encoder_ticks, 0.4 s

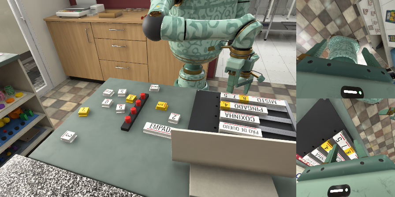R joints 80 40 -84 103 110 -107 -110, 472 -180 931, 1 1 -100, -43 90 0, 50. L joints 12 -1 -37 96 47 -127 82, 345 44 733, 0 0 -100, 0 -100 0, 110. Torso joints 342. Base. Camera 880 -706 1312, -75 31 -58, 42 91 -6
2963,2508,1096,3218,3305,836,796,50,2187,2034,1628,3143,2587,607,2983,110,342,0,0,2048

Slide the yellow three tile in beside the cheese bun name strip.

2967,2591,1081,3287,3300,858,961,50,2187,2034,1628,3143,2586,606,2984,110,342,0,0,2048
